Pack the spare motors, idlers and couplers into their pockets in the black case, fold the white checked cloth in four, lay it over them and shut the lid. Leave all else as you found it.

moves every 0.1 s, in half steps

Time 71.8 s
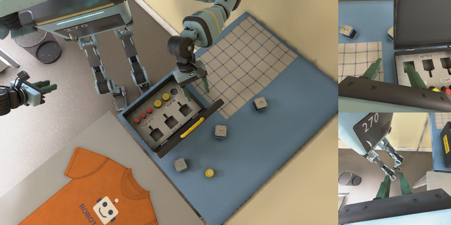C571 R372713353535572560587500450024e282681349 L513731345528582451408509461068e542694432

L608492503490504493500
L606496498484504493500
L607500497477504495500
L607506497472506495500
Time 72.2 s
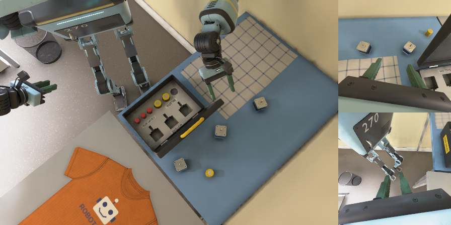C571 R372713353535572560587500450024e282681349 L536731345530573439407507463068e544686450

L605510497470506494500
L605510497472506495500
L605510494470506497500
L605512494469508495500
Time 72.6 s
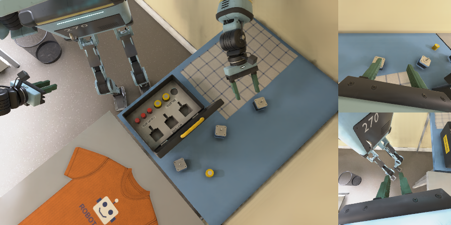C571 R372713353535572560587500450024e282681349 L560733344529557423406503466068e542680460

L592516496473506497500
L571520498477504498500
L538526498
L511526500497502500500
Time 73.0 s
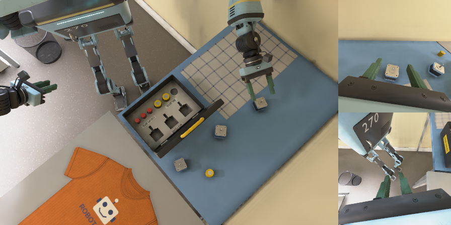C571 R372713353535572560587500450024e282681349 L572737344528546415405500469068e542681460

L500514500
hold
hold
hold
L499516501500502500500
